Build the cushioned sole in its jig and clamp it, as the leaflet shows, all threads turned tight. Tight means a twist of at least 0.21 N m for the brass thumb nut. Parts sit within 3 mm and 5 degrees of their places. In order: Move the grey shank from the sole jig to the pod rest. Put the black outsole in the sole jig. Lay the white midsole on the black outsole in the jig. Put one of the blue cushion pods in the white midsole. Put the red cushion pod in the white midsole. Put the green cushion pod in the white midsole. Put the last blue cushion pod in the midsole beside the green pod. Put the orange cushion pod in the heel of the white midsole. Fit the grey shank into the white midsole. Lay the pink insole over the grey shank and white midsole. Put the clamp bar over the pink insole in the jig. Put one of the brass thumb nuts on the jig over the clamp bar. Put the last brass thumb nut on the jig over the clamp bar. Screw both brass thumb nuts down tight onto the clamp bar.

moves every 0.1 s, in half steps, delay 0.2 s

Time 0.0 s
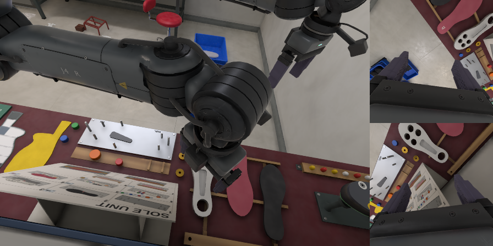C553 R523593289504600505563501422094e437545317 L581579351500600498415499447094e518543411

hold
B501502497
B503508489
B505517479
B508525468
B511533458
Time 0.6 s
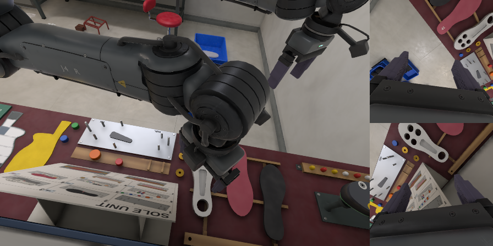C553 R521593291504600505559501420094e437545321 L583579350500600498413499451094e521543413

B513540449
B515546442
B518550436
B520554430
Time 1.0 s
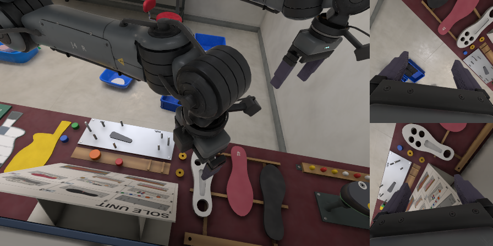C553 R518593299505600504548502412094e438545342 L586580349499600498407499464094e536543420

B521557425
B521559423
B522560422
B522559423
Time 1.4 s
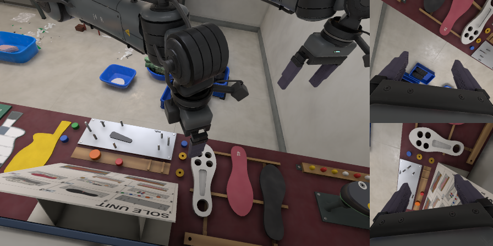C553 R514593312505600503527502404094e446545372 L592580346499600499401499486094e559543426

B522558425
B520556428
B519552433
B517547438
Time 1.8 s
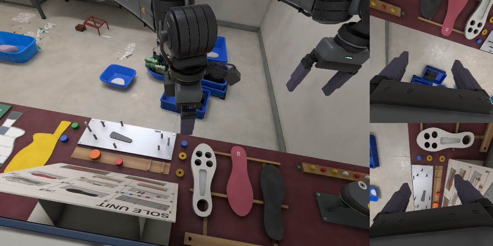C553 R514593327506600502504501400094e462545400 L598579341499600499400499509094e583543427

B515541446
B512535454
B509528464
B506520474
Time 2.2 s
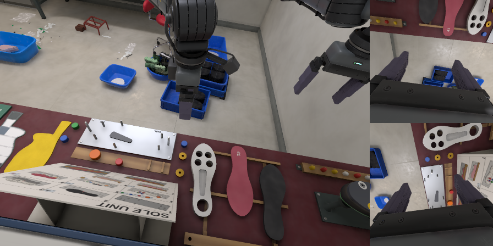C553 R516593338506600501485501401094e477545418 L601579336499600499404499527094e601543423

B503512484
B501505494
hold
hold
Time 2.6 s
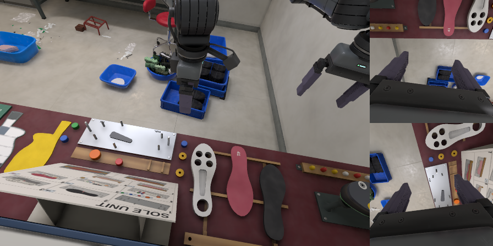C553 R516593340506600500481501402094e482545424 L601579335498600499405499531094e606543422

hold
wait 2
L500500500500502500500
L503500500499504498500
L504502499498508497500
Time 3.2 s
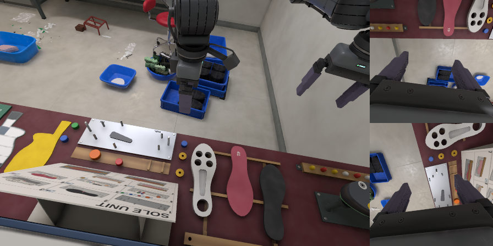C553 R516593340506600500481501402094e482545423 L601579335498600499405499532094e606543422

L507502500498514497500
L509502499498518497500
L510502497497522495500
L512504499495526494500
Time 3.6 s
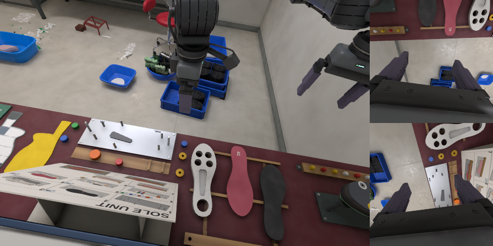C553 R516593340506600500481501402094e482545423 L602580335500600498408501539094e607543423

L514504499496530491500e517502507
L516504498495534489500e522500506
L518502497493538487500
L516504498495542486500
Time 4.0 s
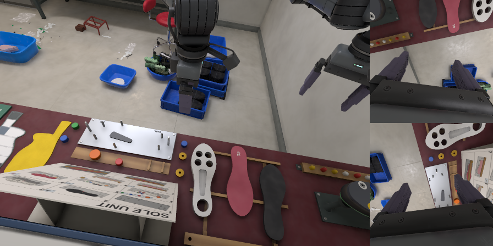C553 R516593340506600500481501402094e482545423 L605581335506600494418508557094e610544425

L517506500497548485500
L519504499498552484500
L520502498497554482500e524500512
L518502497498556480500
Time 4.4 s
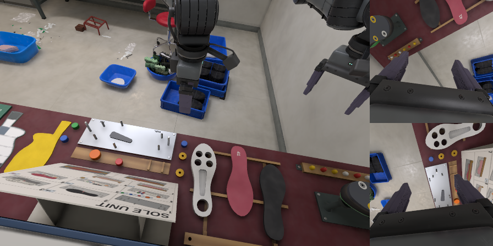C553 R516593340506600500481501402094e482545423 L609581334513598487444518581094e613545429

L519504499499560478500
L517504500502564476500
L516504501503566473500
L514502499503568473500e527500520
